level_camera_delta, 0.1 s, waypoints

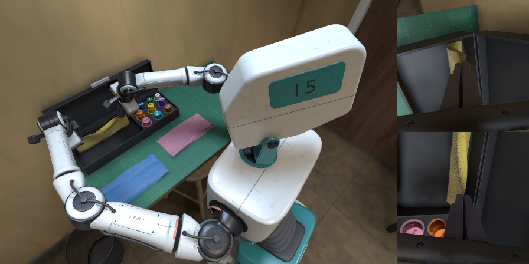R -351 763 697, -39 89 25, -60 -45 67, 2. L -499 763 563, -21 88 42, -60 -45 66, 2. Base. Camera 1646, -1 79 61, 100 2 0

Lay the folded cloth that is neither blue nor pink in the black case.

R524536474489500490499 L524535473489500490501 B500500500
